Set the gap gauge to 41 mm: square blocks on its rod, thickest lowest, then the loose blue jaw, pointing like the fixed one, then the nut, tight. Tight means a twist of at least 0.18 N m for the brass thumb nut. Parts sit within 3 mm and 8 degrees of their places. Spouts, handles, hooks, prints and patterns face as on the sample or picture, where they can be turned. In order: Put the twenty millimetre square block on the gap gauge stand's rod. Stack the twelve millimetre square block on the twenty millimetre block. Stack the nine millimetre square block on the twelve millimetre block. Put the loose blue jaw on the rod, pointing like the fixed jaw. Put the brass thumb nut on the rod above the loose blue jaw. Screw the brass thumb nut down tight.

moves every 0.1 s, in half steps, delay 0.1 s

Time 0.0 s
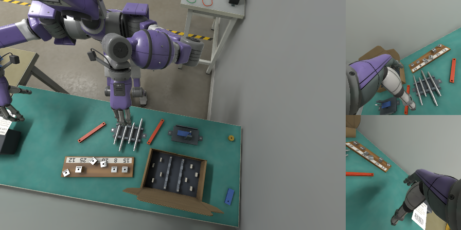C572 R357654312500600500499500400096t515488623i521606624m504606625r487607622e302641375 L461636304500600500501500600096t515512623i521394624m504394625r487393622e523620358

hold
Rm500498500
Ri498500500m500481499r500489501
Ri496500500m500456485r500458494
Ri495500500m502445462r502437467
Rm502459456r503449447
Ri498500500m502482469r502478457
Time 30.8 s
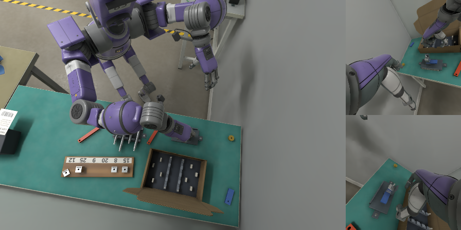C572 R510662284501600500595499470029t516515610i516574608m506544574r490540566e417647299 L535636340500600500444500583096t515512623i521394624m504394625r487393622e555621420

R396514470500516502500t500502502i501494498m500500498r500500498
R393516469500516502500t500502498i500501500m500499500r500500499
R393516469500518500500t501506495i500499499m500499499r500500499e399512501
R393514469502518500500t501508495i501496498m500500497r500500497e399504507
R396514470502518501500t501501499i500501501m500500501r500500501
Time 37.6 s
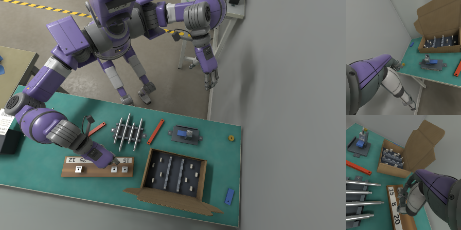C572 R446672264500600500578500437011t518528607i518564609m506544564r490543555e362651309 L535636340500600500444500583096t515512623i521394624m504394625r487393622e555620420

R605492531500482498500
R607492533500482498500
R607490533500482500500
R607490533500482500500
R607492531500482498500
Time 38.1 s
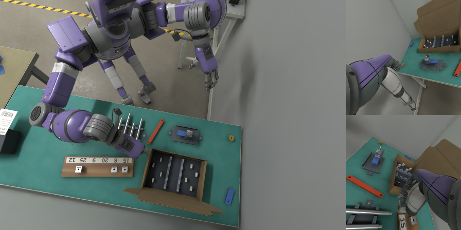C572 R476669272500600500587500452011t518528607i518564609m506544564r490543555e389652299 L535636340500600500444500583096t515512623i521394624m504394625r487393622e555621420

R607492533500482498500e593488491
R607492533500482500500
R605488533498482500500
R610490534500482498500
R607492533500482498500
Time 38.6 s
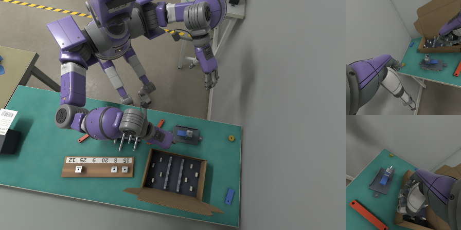C572 R504667281500600500594500466011t518528607i518564609m506544564r490543555e414649299 L535636340500600500444500583096t515512623i521394624m504394625r487393622e555620420

R603492532500482498500
R598492529500484498500
R585494526500486498500
R565502521498488500500
R540512513498492500500
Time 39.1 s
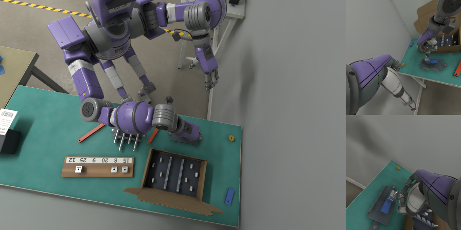C572 R527666288500600500598500480011t518528607i518564609m506544564r490543555e436645306 L535636340500600500444500583096t515512623i521394624m504394625r487393622e555620420

R520528505
R506530500500500498500e498514499
Re493504496
R500502500
hold
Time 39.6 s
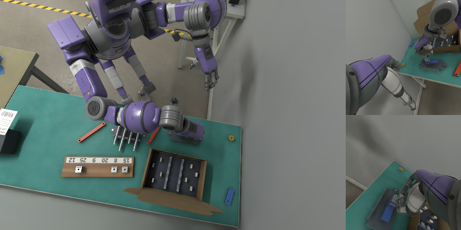C572 R530671289500600500598500481011t518528607i518564609m506544564r490543555e437647306 L535636340500600500444500583096t515512623i521394624m504394625r487393622e555621420

hold
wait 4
R500502498
R500506498
R500508498
R500508500
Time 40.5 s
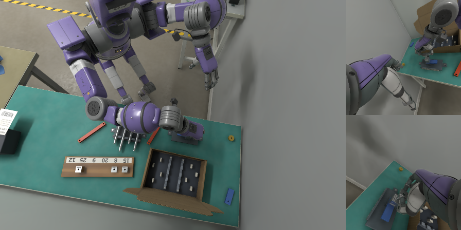C572 R530672288500600500598500481011t518528607i518564609m506544564r490543555e437647306 L535636340500600500444500583096t515512623i521394624m504394625r487393622e555621420

R500508500
R500508500
hold
hold
hold
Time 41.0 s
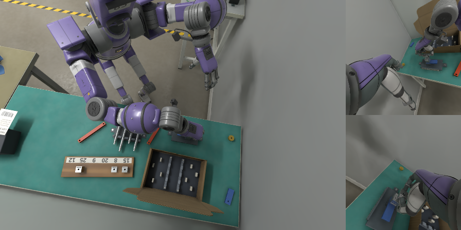C572 R530673288500600500598500481011t518528607i518564609m506544564r490543555e437648306 L535636340500600500444500583096t515512623i521394624m504394625r487393622e555621420

R500504500
R500510500
R500518500
R500522500
R500526500
R500532500
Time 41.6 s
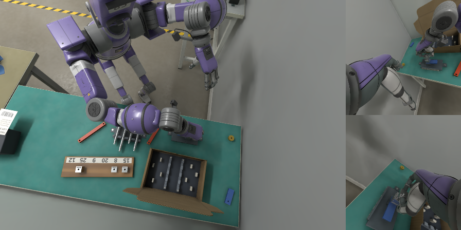C572 R530676288501600500598499481011t518528607i518564609m506544564r490543555e436651306 L535636340500600500444500583096t515512623i521394624m504394625r487393622e555621420

R500520500
hold
hold
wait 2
Li499500500m500507500r500502500
Li497500500m500533494r500520501
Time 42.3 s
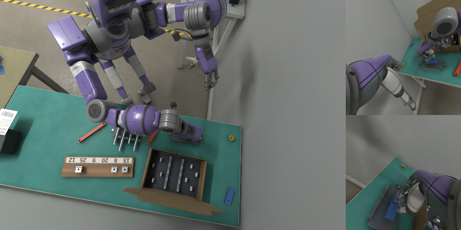C572 R530680288500600500598499481011t518528607i518564609m506544564r490543555e436652306 L535636340500600500444500583096t515512623i521394624m504394625r487393622e555621420

Li495500500m501555473r501552487
Li495500500m502551457r502562457
Lm502528461r502542447
Lr502514461
Lm500503492r501502487
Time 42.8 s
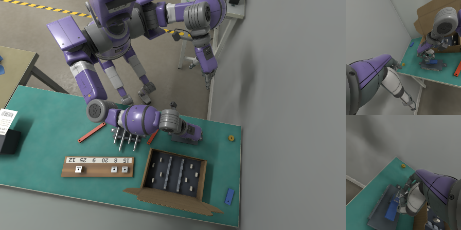C572 R530680288500600500598500481011t518528607i518564609m506544564r490543555e436652306 L535636340500600500444500583072t515512623i515395624m506456582r489460576e555621420

Lm500500494r500500495
hold
Lr500499497
L502502501
L505504503499500502500
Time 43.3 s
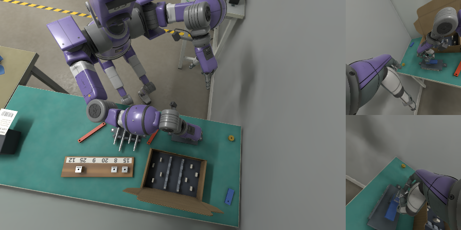C572 R530680288500600500598500481011t518528607i518564609m506544564r490543555e436652306 L535636340500600500444500583072t515512623i515395624m506456574r490460566e555621420

L510508506498500507500e507518511
L515512511498502509500e510528514
L522516515497502511500e512538524
L528520520497500511500e511540528
L535524526495500512500e512548538
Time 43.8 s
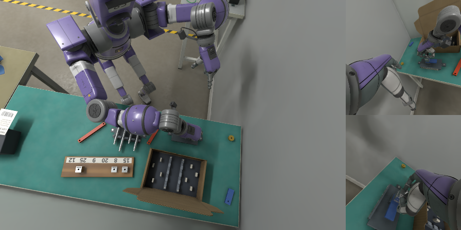C572 R530680288501600500598499481011t518528607i518564609m506544564r490543555e436652306 L539639342493600498445498583072t515512623i515395624m506456574r490460566e557626423

Re500500500 L541524533495498512500e509550545
L548528542495496512500e506552556
L553528548495494512500e501548564
L558528558494494508500e497548569
L560526567495492505500e491542572
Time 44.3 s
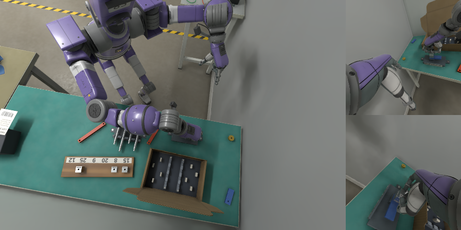C572 R530680288501600500598499481011t518528607i518564609m506544564r490543555e436652306 L552646354483598492442497581072t515512623i515395624m506456574r490460566e559641439

L560524574498490500500e486530576
L558518576501488496500e481516579
L555512581502488491500e475504581
L550504582505490486500e470490578
L540498579508492484500e467476574
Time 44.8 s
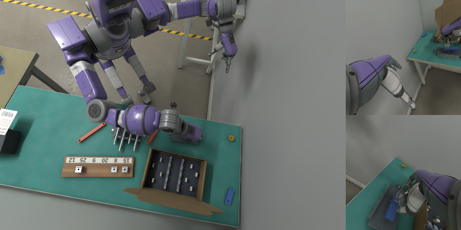C572 R530680289501600500598499481011t518528607i518564609m506544564r490543555e436652306 L565650372487599490435500576072t515512623i515395624m506456574r490460566e555645456

L531490573512492481500e467464566
L519484561514494480500e466458554
Re498496500 L512478548516496480500e469446543
L505476536517500479500e471436532
L496474524519504479500e474432519
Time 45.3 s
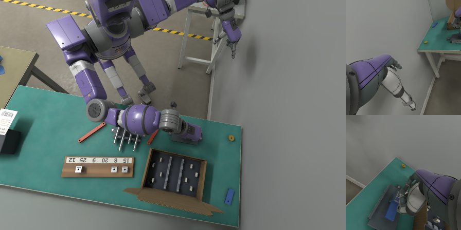C572 R530680289501600500598499481011t518528607i518564609m506544564r490543555e436652306 L572647389506600502432503573072t515512623i515395624m506456574r490460566e545632473

L490470511519506479500e476430510
L488474501518508481500e481436499
L485478491516510482500e484440492
L484482485516512483500e487446489
L483488484515512486500e492456484
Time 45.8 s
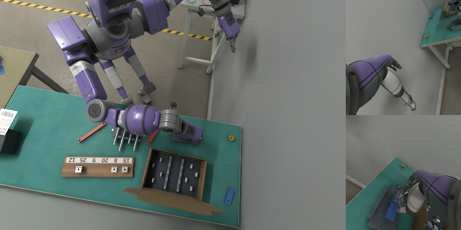C572 R530680289500600500598500481011t518528607i518564609m506544564r490543555e436652306 L569640390524596516438503578072t515512623i515395624m506456574r490460566e540615473

L483490484512510489500e494464483
L486492485508508492500e495472487
L489496488507506494500e497482488
L494498493503504497500
L497500497502502500500
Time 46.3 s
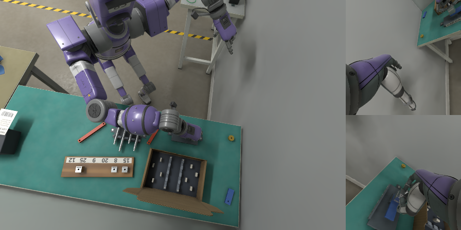C572 R530680288500600500598500481011t518528607i518564609m506544564r490543555e436652306 L566638387533592522444500583072t515512623i515395624m506456574r490460566e539609470

hold
hold
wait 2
Rt501506497i501491495m500501499
Rt500502499i500497498m500500499
Rt500499500i500501500m500499500
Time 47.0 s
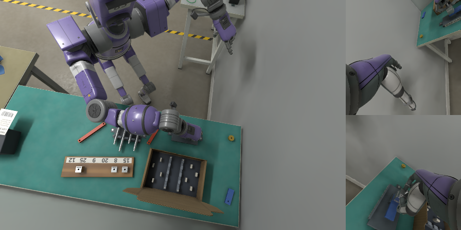C572 R530680289500600500598500481011t518528607i518564609m506545563r490543555e436652306 L566638386532592522444500583072t515512623i515395624m506456574r490460566e539609470

Rm500499501
Rt499497500i500502500
Rt499497500i500502500
Rt499494501i499506500m500500501r500500501
Rt498491500i499510499m500500505r500499505
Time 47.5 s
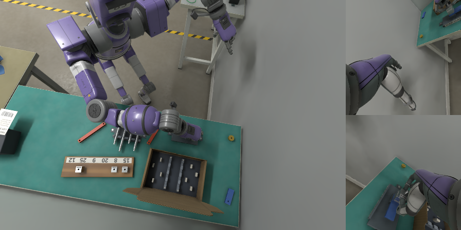C572 R530680288500600500598500481017t517524607i518568609m506544564r490543556e436652306 L566638386532592522444500583072t515512623i515395624m506456574r490460566e539609470

Rt499494500m500500506r500497506
Rt500497499i499505499m500500506r500498507
R500498500m500500506r500499506
R500482500i499500500
R500460500
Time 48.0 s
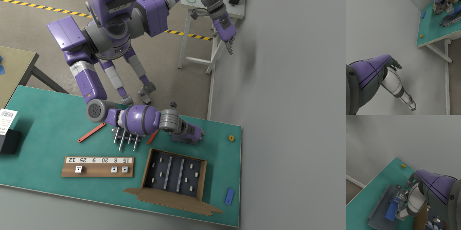C572 R530679288500600500598500481027t517518607i516576608m506544573r490540565e436651306 L566638386532592522444500583072t515512623i515395624m506456574r490460566e539609470

R498436500
R495422503
R481422505
R463432509
R437448514 L500500500
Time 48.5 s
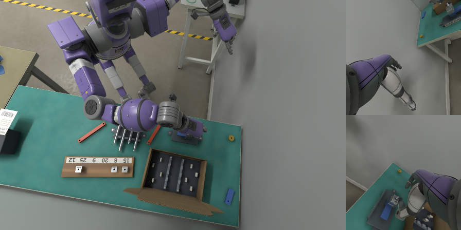C572 R526661290501600500598499481027t517518607i516576608m506544574r490540566e435643305 L566638386532592522444500583072t515512623i515395624m506456574r490460566e539609470

R419462520
R406468521
R401472523e416500476
R399474525e415496480
R399474525
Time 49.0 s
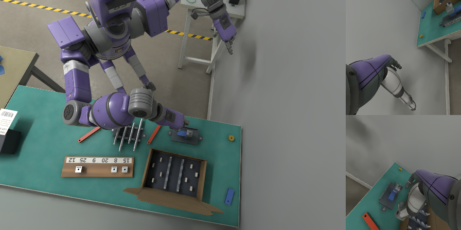C572 R503652295501600499598499481027t517518607i516576608m506544574r490540566e415643299 L566638386532592522444500583072t515512623i515395624m506456574r490460566e539609470

R399474525
R401474525
R399474525
R401474525
R401472523
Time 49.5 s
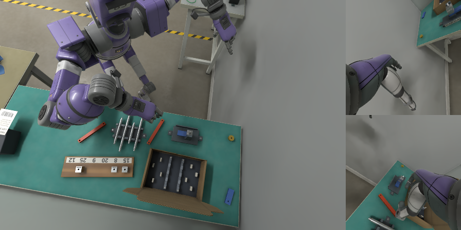C572 R477645302501600499598499481027t517518607i516576608m506544574r490540566e395643298 L566638386532592522444500583072t515512623i515395624m506456574r490460566e539609470

R401472523
R407476523
R413478522
R430482518
R450486513e458490515
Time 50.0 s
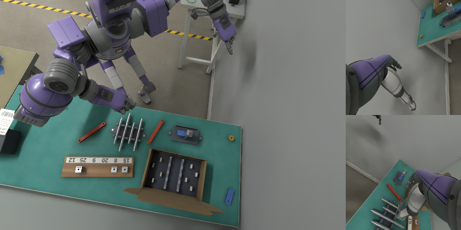C572 R454639307501600499598499481027t517518607i516576608m506544574r490540566e377641302 L566638386532592522444500583072t515512623i515395624m506456574r490460566e539609470

R473492507e476490510
R490498502
hold
hold
hold
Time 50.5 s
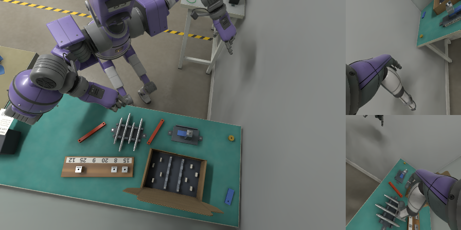C572 R451638308500600500598500481027t517518607i516576608m506544574r490540566e373640303 L566638386532592522444500583072t515512623i515395624m506456574r490460566e539608470

B501500499
B505498492
B512495480
B522491464
B531487450
B538483438
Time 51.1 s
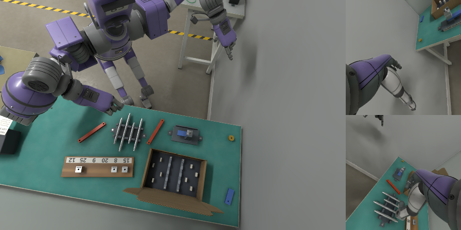C572 R444638301500600500597499474027t517518607i516576608m506544574r490540566e364640300 L565638371534592519450500586072t515512623i515395624m506456574r490460566e545608451

B543481430
B545480426
B546479424
B545480426
B542481431
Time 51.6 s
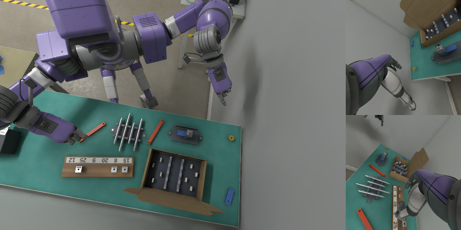C572 R415638276500600500587500450027t517518607i516576608m506544574r490540566e337640296 L550638313538592511473500596072t515512623i515395624m506456574r490460566e551608394

B537484439
B530486449
B523490462
B513495478
hold
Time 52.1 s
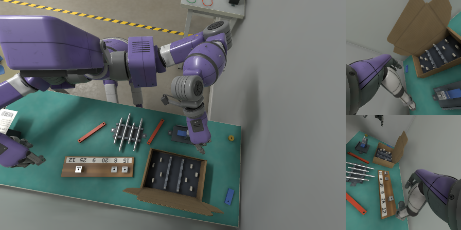C572 R390638263501600500576499435027t517518607i516576608m506544574r490540566e320640297 L529638274539592504492500600072t515512623i515395624m506456574r490460566e547608359

hold
hold
hold
hold
hold
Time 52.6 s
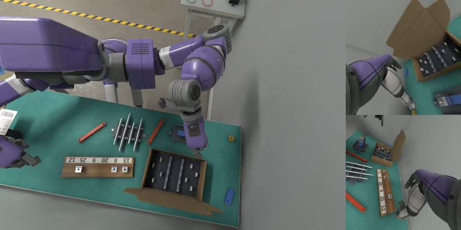C572 R390638263500600500576500435027t517518607i516576608m506544574r490540566e320640297 L529638274539592503492500600072t515512623i515395624m506456574r490460566e547608359

hold
hold
hold
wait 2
L511510487500504500500t500495502i500511502
L526522471500508500500t500490502
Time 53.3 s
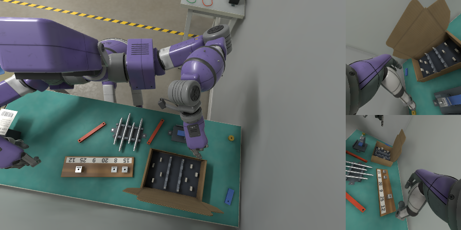C572 R390638263500600500576500435027t517518607i516576608m506544574r490540566e320640297 L529638273539592503493500600072t515512623i515395624m506456574r490460566e547609359

L542536454500512500500t500493501i500506501
L552544444500516500500t500489502i501513501m500500499r500500499
L558548436500518500500t500500499i500501500m500501500r500501500
L564552433500520500500t500498500i500502500r500501500
L565554430498520500500t500484500i500513500m500500498r500500498
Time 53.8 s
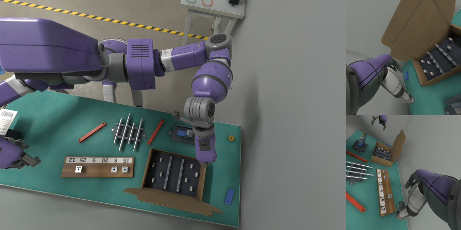C572 R390638263500600500576500435027t517518607i516576608m506544574r490540566e320640297 L540647262539592499504499600052t515500625i516411626m506456574r490460566e550614354

L563552431498520499500t499500500i500497500m500499500r500499500
L565554430498520499500t500503499i500494499m500500501
L566554428498522499500
L565552430498520500500
L564552428498520500500t500501500
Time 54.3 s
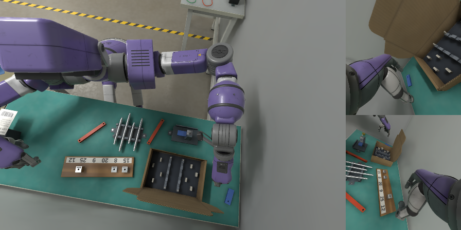C572 R390638263500600500576500435027t517518607i516576608m506544574r490540566e320640297 L556661244538592492522499598054t515500625i515407625m506457574r490459566e550616344

L563552429498520500500
L564552428498522499500
L558548434498520499500
L551546442498516500500
L535546458498512500500
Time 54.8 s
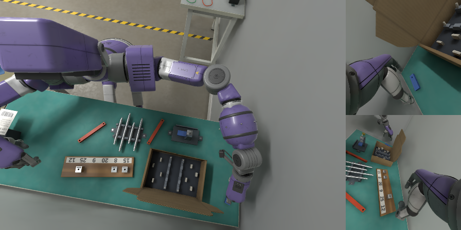C572 R390638263500600500576500435027t517518607i516576608m506544574r490540566e320640297 L574675224536592485540499592055t515501624i515406625m506457575r490459566e545624320

L520548474
L509546487498504499500
L502544493
L501528498
hold
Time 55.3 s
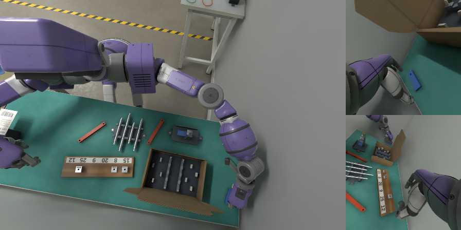C572 R390638263500600500576500435027t517518607i516576608m506544574r490540566e320640297 L578687219535592483544500590055t515501624i515406625m506457575r490459566e543632314

L500500500
hold
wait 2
L498504499
L495508497500498500500
L493510496
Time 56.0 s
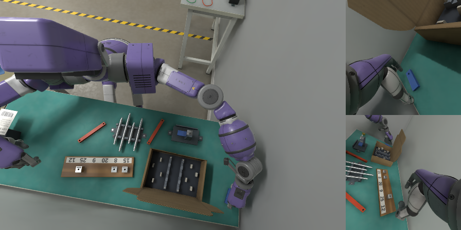C572 R390638263500600500576500435027t517518607i516576608m506544574r490540566e320640297 L577688219535592483544500590055t515501624i515406625m506457575r490459566e543632314

L495510495
L495510495
L495510495
L495510495
L495512497500498500500
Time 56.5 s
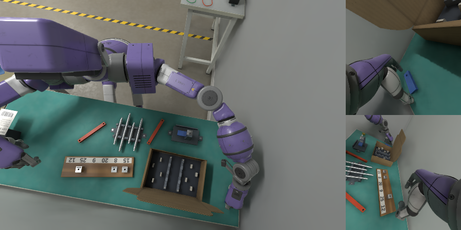C572 R390638263500600500576500435027t517518607i516576608m506544574r490540566e320640297 L576691218535592483543500590055t515501624i515406625m506457575r490459566e542633313

L498512499
L500510500
L500512500
L500512500
L500512500
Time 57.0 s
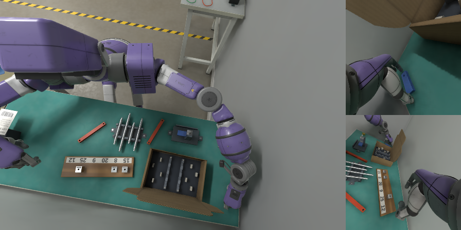C572 R390638263500600500576500435027t517518607i516576608m506544574r490540566e320640297 L576694218535592483543500591055t515501624i515406625m506457575r490459566e542634312

L500510500
L500510500
L500500500
hold
hold
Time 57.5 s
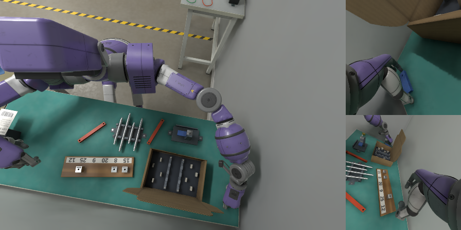C572 R390638263500600500576500435027t517518607i516576608m506544574r490540566e320640297 L576695217536592483543500590055t515501624i515406625m506457575r490459566e542634312

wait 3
Lt500499500i500503500
Lt500495500i500506500
Li500506500
Lt500495500i500506500
Lt501495500i500506500
Li500506500
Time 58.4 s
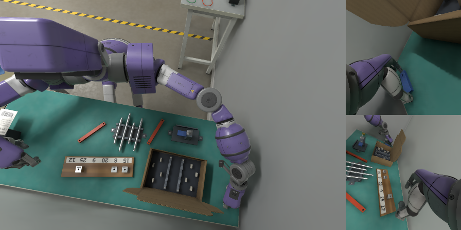C572 R390638263500600500576500435027t517518607i516576608m506544574r490540566e320640297 L576695218535592483543500590047t514496624i515413625m506457575r490459566e542634312

Lt501495500i500501500
Lt500499500i500501500
Lt500493500i500508500m500500499r500500499
Lt501486500i501516499m500500497r500500497
L500500500t502480499i502521498
L500482502m500500497r500500497
L500460502t502479499i502520498m500500497r500500497
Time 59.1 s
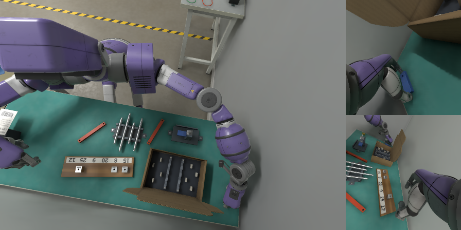C572 R390638263500600500576500435027t517518607i516576608m506544574r490540566e320640297 L576694218535592483543500590043t515494624i515417625m506457572r490459563e543634312

L497434505m500500497
L492420510t500479499m500500497r500500497
L484426520502490500500
L478446528502476500500m500500497r500499497
L467464541500462500500
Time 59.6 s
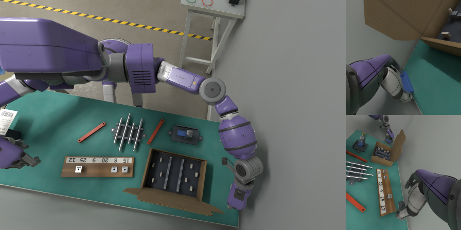C572 R390638263500600500576500435027t517518607i516576608m506544574r490540566e320640297 L574678221536592485538500592042t515494625i516417625m506457568r490459559e544626317

L456474554500454500500m500500497r500499498
L448480565500448502500e484414551
L446480571500446502500t501479498m500499498r500499498e471408540
L448482573500444502500e465416532
L447482575500442500500e461426524
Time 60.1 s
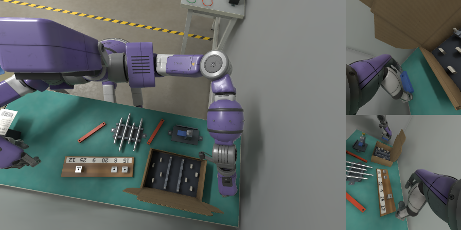C572 R390638263500600500576500435027t517518607i516576608m506544574r490540566e320640297 L561672239539592503492500600043t515493624i516417625m506456564r490457556e540602332

L447482575500440500500e464442519
L445482576502440500500e478464518
L443480576502440500500e491482515
L443482576502440500500e496490509
L445482576502440501500e497496505
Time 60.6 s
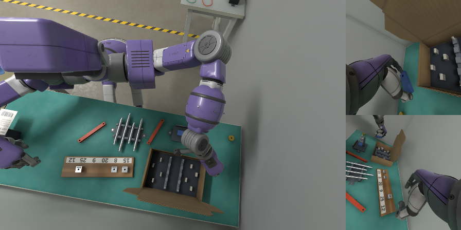C572 R390638263500600500576500435027t517518607i516576608m506544574r490540566e320640297 L547668259533592521444501583043t515493624i516417625m506456564r490457555e536594337

L445482578502440501500e492492500
L445482578502442501500e493494498
L445480576502442501500e488486493
L445482576502442501500e480480493
L448482573502444501500
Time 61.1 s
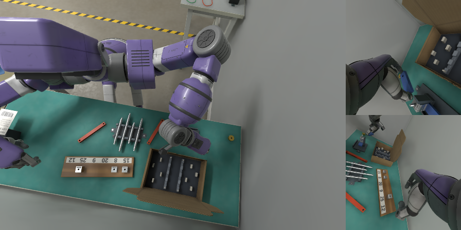C572 R390638263500600500576500435027t517518607i516576608m506544574r490540566e320640297 L533663279518593534410501544043t515493624i516417625m506456564r490457555e533591338

L455488561504454501500
L468494543504464501500
L478510528502476501500
L487526514
L495528505
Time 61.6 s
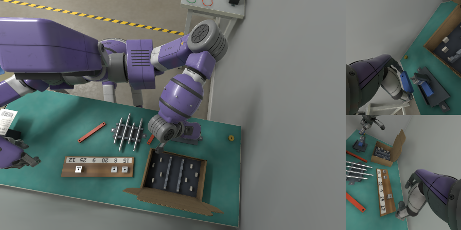C572 R390638263500600500576500435027t517518607i516576608m506544574r490540566e320640297 L525664290508592538402501518043t515493624i516417625m506456564r490457555e530588336

L498518500502500501500
Lt502480499m500499499
hold
hold
L500498500
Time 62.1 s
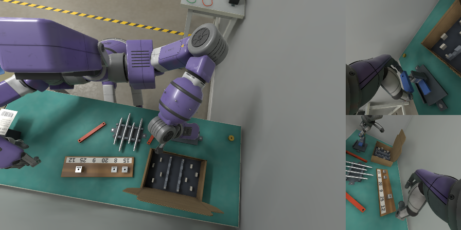C572 R390638263500600500576500435027t517518607i516576608m506544574r490540566e320640297 L525666290507592539402500518043t515494624i516417625m506455563r490457555e530588335

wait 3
L500500500
L502504500
L502506500
L502508500
L500510500
L500510500
